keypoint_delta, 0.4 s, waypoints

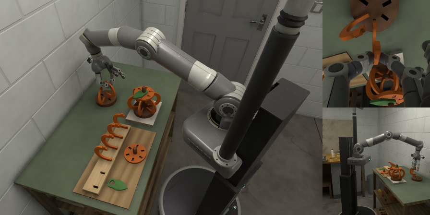R -278 802 954, 21 98 -6, 57 -7 82, 3, tips 0 -14 176, 30 95 177, 0 12 178, -30 94 176. Base. Camera 971, 3 72 69, 100 -4 0

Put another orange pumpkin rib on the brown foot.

R501502499501501505496501498t500512495i500500500m500480491r500500500 B500500500
